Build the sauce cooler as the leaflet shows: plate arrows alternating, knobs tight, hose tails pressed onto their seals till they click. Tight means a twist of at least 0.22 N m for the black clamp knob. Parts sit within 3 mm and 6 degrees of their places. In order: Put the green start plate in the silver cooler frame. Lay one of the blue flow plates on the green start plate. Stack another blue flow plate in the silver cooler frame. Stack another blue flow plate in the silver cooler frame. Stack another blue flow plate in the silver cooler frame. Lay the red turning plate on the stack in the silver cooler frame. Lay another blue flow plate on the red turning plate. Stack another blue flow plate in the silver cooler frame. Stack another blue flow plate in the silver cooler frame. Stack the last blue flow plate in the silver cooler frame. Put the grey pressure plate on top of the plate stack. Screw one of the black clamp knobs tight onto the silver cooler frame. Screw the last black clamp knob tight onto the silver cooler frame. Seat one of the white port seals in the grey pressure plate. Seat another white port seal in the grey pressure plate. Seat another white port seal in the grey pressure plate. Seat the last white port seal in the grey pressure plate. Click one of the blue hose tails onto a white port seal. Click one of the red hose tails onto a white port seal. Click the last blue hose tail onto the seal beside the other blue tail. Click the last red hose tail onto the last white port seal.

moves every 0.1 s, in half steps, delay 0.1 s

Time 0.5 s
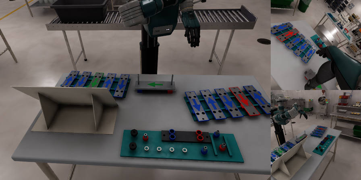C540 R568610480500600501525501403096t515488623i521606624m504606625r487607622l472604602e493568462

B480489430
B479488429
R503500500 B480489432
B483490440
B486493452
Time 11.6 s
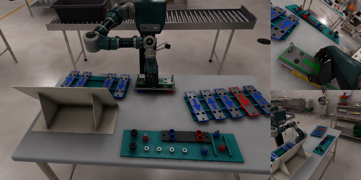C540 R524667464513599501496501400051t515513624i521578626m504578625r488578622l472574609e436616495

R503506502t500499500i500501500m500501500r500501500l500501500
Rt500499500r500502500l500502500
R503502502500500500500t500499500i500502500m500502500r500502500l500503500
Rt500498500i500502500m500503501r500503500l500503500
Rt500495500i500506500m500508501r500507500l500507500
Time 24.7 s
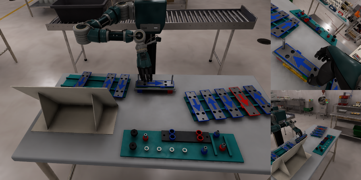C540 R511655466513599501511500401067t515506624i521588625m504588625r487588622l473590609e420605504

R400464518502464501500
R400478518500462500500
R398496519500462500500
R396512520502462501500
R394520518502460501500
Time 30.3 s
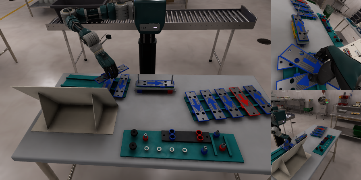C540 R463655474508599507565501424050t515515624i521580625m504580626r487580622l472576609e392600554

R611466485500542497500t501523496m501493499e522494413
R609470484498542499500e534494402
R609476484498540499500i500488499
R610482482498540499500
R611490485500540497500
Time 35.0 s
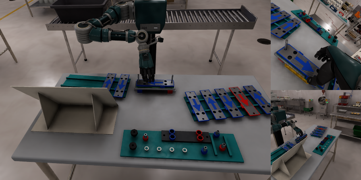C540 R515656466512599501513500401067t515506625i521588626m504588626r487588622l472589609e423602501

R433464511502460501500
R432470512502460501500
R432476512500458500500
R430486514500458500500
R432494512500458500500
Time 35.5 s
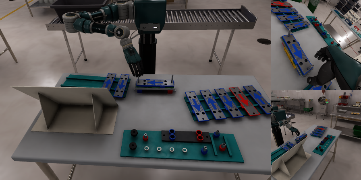C540 R496648469510599506547501412067t515506625i521588626m504588626r487588622l472589609e405596522

R432506512500460500500
R432516512500460500500
R430526514502458501500
R432532515502458501500
R433538514500458500500
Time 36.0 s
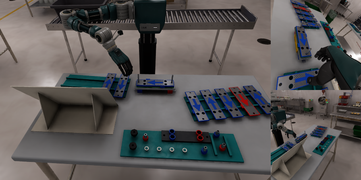C540 R478650472507599508575500434067t515506625i521588626m504588626r487588622l472589609e396598538

R433540514500458500500
R432538512500458500500
R433538514499458502500
R439538513499462502500
R447536512502468501500
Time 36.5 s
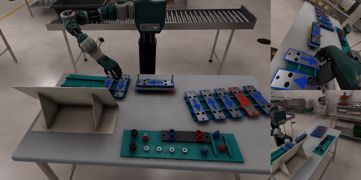C540 R460660474504599510594500466067t515506625i521588626m504588626r487588622l472589609e394602545

R463534509502476501500
R479532507500486500500
R492522504499494502500
hold
hold
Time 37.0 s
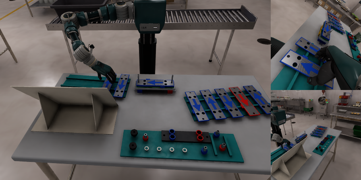C540 R450668476502599511599500483067t515506625i521588626m504588626r487588622l472589609e395604545

hold
hold
R504518501e502496491
R504538501501498498500e503506490
R503542500e504512488
R502532501
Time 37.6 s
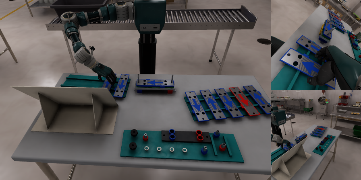C540 R451672476501599511599500484067t515506625i521588626m504588626r487588622l472589609e395604543

R502516504
R502506504
hold
Rt500501500i500498500m500497500r500498500l500499500
R503498500t500507500i500493500m500491500r500492500l500493500
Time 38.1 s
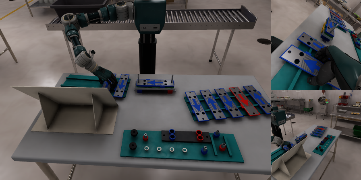C540 R451677476502599511599500484067t515506625i521588626m504588626r487588622l472589609e395606543

Rt500511500i500489500m500489500r500489500l500491500
Rt500510500i500496500m500494500r500495500
Rt500498500i500495500m500499500r500496500l500499499
Rt501513498i500493499m500495498r500495500l500497500
Rt502529494i500485497m500491497
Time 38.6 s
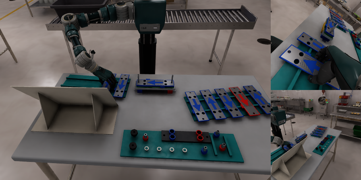C540 R451677476502599511599500484054t515511625i521579626m504580626r487579622l473580609e395606542

Rt503543488i499480496m500488497r500494499
Rt502539489i499481496m500489497r501494499
Rt502537490i500480496m500487497l500497500
Rt501533492i500482497m500488498
Rt500527494i500484497m500490498r500495499
R502496501t499522496i500488498m500492498r500496499
R502482501t498517498i500491499m501493499r500497499
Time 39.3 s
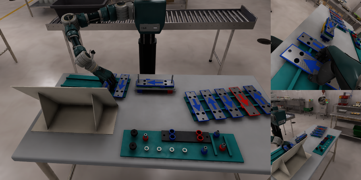C540 R451677476502599511599500484050t516513625i521579625m504578626r487577622l473574610e395606542

R504464501500502500500t498514498i500493499m501495499r500498500
R518452499500510500500t498512499i500494500
R535448497499520502500t499515498i500493499
R553446494499530502500t500521497i500490499m500493499r501497499
R566446491500536500500t501524496i500489499
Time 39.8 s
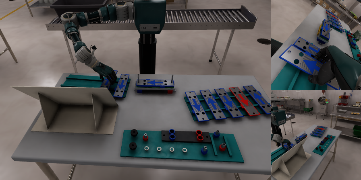C540 R454668475503599511597500477051t514512624i521578625m504578626r487578622l473574610e395604544

R570450489500538500500t501526495i500488498m500492498
R570454489500540500500t501525496e503482487
R570454492500540500500t501523496i500489498e504476482
R570454492500540500500t501522497e506480477
R570458492500542500500i500490499m500493499
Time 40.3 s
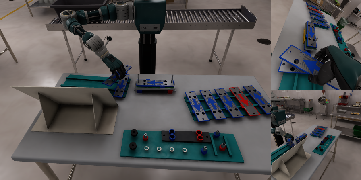C540 R471656472506599510584500446051t515512624i521578625m504578626r488578622l473574610e395599541

R571460490498542499500t500521497
R571466490498540499500
R571474490500540500500
R570484492500542500500
R570490492500542500500
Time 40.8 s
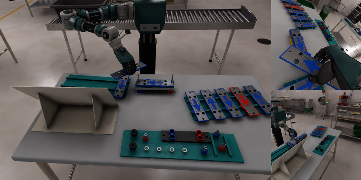C540 R489647470509599507560500420051t515512624i521578626m504578626r488578621l473574610e400595530

R570494492498542499500e548486429
R573498491498540499500
R571498490500540500500
R570500492500540500500
R570502492500540500500t501520497r500498500
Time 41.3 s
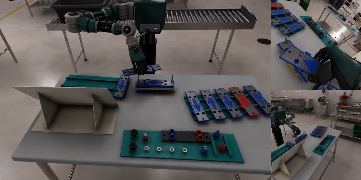C540 R507646467511599504528500404051t515512624i521578626m504578626r488578621l473574610e414593510

R569504493500538500500
R561504494500534500500
R548506497498528499500e565496459
R528514499498518499500e541504477
R514522501499508502500
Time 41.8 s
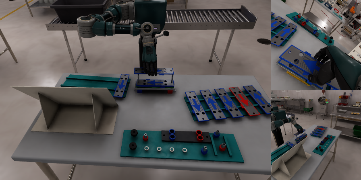C540 R522648464512599500497501400051t515512624i521578626m504578626r488578622l473574610e434593494

R504518501
hold
hold
hold
R502500501500498497500
R502502501498496496500
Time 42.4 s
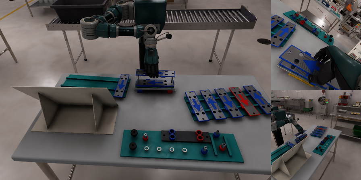C540 R524651464512599500493500400051t515512624i521578626m504578626r488578622l473574610e437595493

R502504501498496496500
R503506502
R503510502
R503512502
R503508502
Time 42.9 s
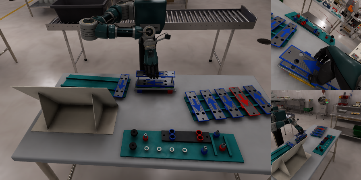C540 R524652464514599499496500400051t515512624i521578626m504578626r488578622l473574610e435597493

hold
hold
R502524501499500502500
R502546501
R502556501e503532500
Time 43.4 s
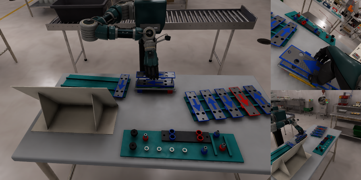C540 R524655464514599499496499400051t515512624i521578626m504578626r488578622l473574610e435598493

R502548501e503522500
R502538504
R503528505t500515498i499492499m501494499
R503512502t500505500i500497500m500498500r500499500
Rt500499500i500501500m500501500r500501500l500501500
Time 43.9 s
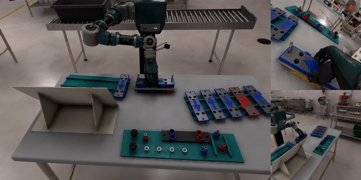C540 R524667464514599499495499400051t515512624i521578626m504578626r488578622l473574610e436605493

Rt500499500i500501500r500502500l500502500
Rt500498500i500502500m500502500r500502500l500503500
Rt500498500i500502500m500502500r500503500l500503500
Rt500495500i500506500m500507500r500506500l500507500
Rt500495500i500507500m500508500r500508500l500513499
R502500501t500497500m500506499
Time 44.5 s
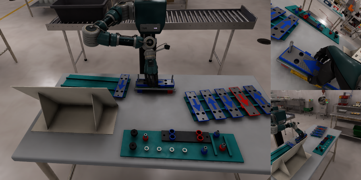C540 R524667464514599499495499400062t515507625i521584626m504584626r488584622l473581610e436605493

Rm500502499
R502492501
R502478501
R502462501
R503450502
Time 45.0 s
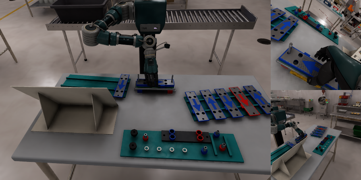C540 R524664464514599499495499400068t515505624i521588626m504588625r488588622l473590609e436604493

R502440501
R502434501
R502434501e498454503
R503442502
R503458502
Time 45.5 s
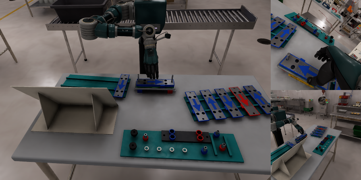C540 R524649464514599498495499400068t515505624i521588626m504588625r488588622l473590609e435596493

hold
R502496501
hold
hold
B500502500
B501509500
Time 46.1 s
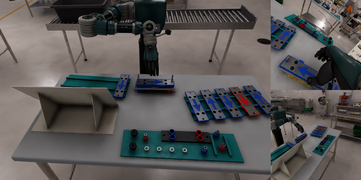C540 R524645464514599499496499400068t515505624i521588626m504588625r488588622l473590609e435592494

B503520500
B506532500
B508542501
B509550501
B510557501
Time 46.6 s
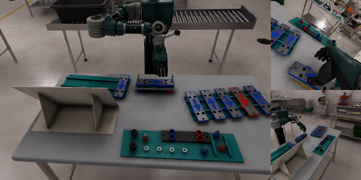C540 R538645460514599499496499400068t515505624i521588626m504588625r488588622l473590609e447592490

R500498503 B511562500
B511566500
B511568500
B512569501
B512567501
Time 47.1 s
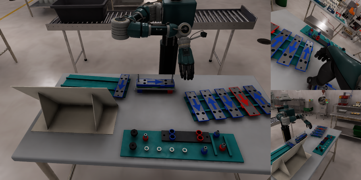C540 R571645452514599499496499400068t515505624i521588626m504588625r488588622l473590609e479592482

B511564500
B510559500
B509553500
B508545501
B506536500
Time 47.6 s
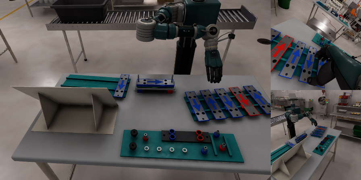C540 R601645444514599499496499400068t515505624i521588626m504588625r488588622l473590609e510592474

B504526500
B502515500
hold
hold
hold
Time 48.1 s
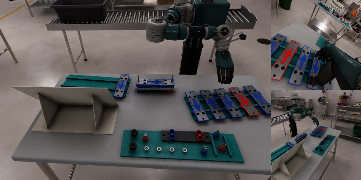C540 R611645442514599499496499400068t515505624i521588626m504588625r488588622l473590609e522592471

hold
hold
hold
hold
hold
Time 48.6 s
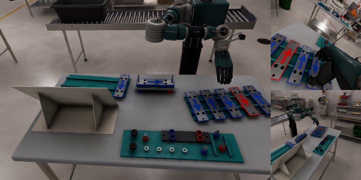C540 R611645442514599499496499400068t515505624i521588626m504588625r488588622l473590609e522592471

R507494501500494500500
R516490500500488500500
R527494498500478500500
R532506498499470502500
R539516495500466500500
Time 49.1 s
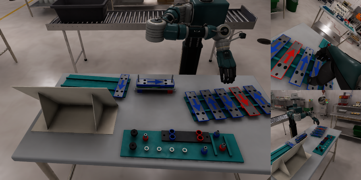C540 R614644441514599500507499400068t515505624i521588626m504588625r488588622l473590609e522592471

R542520495500462500500
R544518496500462500500
R544518496500462500500e516508492
R544518496500460500500
R542518495500460500500
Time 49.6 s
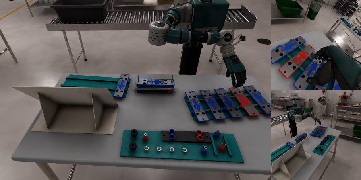C540 R624649440512599505540500408068t515505624i521588626m504588625r488588622l473590609e525595469

R541520497500462500500
R544520496500462500500
R544520496500460500500
R544518496500460500500
R544518496498462499500
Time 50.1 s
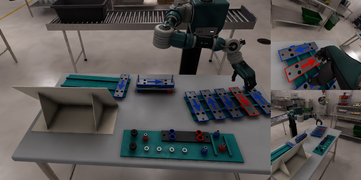C540 R635654438509599509570500428068t515505624i521588626m504588625r488588622l473590609e531598466

R544518496498462499500
R544520496500460500500
R544518496500460500500
R544518496500460500500
R544518496500460500500
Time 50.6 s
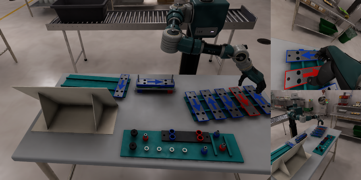C540 R646659437506599512590500457068t515505624i521588626m504588625r488588622l473590609e541603463

R544518496498460499500
R542520498497460500500
R542520498499462502500
R542518498500462500500
R541516497498464499500e566520501
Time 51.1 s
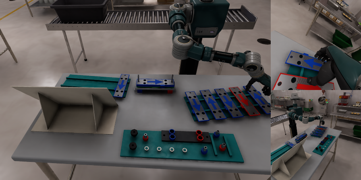C540 R656664435501599513600500490068t515505624i521588626m504588625r488588622l473590609e555611462

R534518499498468499500
R524520499499478502500
R514522501500486500500
R508516503
hold
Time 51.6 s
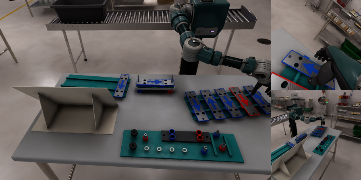C540 R663669434499599512599500512068t515505624i521588626m504588625r488588622l473590609e569616462

R500500503
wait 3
R500498500
R497498500
hold
R499500502
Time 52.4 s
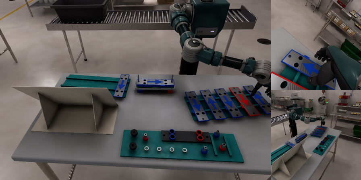C540 R663669434499599512599500512068t515505624i521588626m504588625r488588622l473590609e569616463

hold
hold
R502516497499500502500
R502532494
R502538497
R501530498
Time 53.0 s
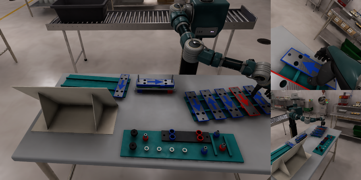C540 R663673433498599512599500512068t515505624i521588626m504588625r488588622l473590609e570618463

R502518501
hold
hold
R499498502t500503500i500498500m500497500r500497500l499496501
Rt500508500i500493500m500492500r500492500l499493501
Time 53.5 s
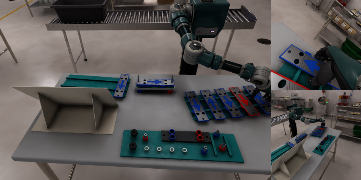C540 R663677433498599512599500511068t515505624i521588626m504588625r488588622l473590609e571621464

Rt500511500i500489500m500489500r500489500l500494500
Rt500504500i500499500m500499500r500495500l500497500
Rt501516498i500494499m500497499r500497500l500496500
Rt502531493i499486498m500493498r500496499l500497500
Rt503540488i499479496m500489497r500494499
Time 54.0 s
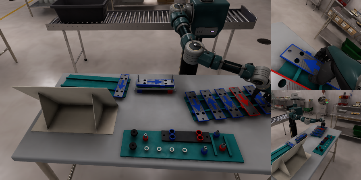C540 R663677433498599512599500511052t516514624i521581625m504581625r487580622l473581609e571621464

Rt502538489m500489498r500493499
Rt502538488i500476495m500486497l500497500
Rt501535490i500478496m500487498r501494499
R500496503t500530492i500482497m501489498l500497500
R500482503t500525494i500485498m501491499r501496499
R496466502t499521496i500488499m501493499
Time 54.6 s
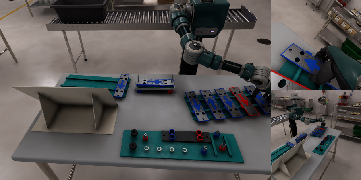C540 R663677433498599512599500511050t516515624i521581625m504580625r487579621l473577609e571621464

R475456506498494499500t499518497i500490499m500494499r500497500e475474490
R449456513500486500500t498516498i500491499r500498500
R420460518500478500500t498515498m500495499
R402466525500472500500t499519497i500490499m500494499r500497500
R393468526500470500500t501523496i500488499m500493499e415490505
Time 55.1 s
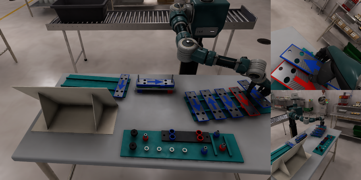C540 R651667435497599511597500522051t514514624i521580625m504580625r487580622l473576609e561616462

R391468526502468501500t501526495i500487499m500492499r500496500e420488508
R391470526502468501500e422488512
R392470527502468501500i500487498e428490514
R392470527502468501500t501525495m501492498e430490518
R392470524502468501500e433488521
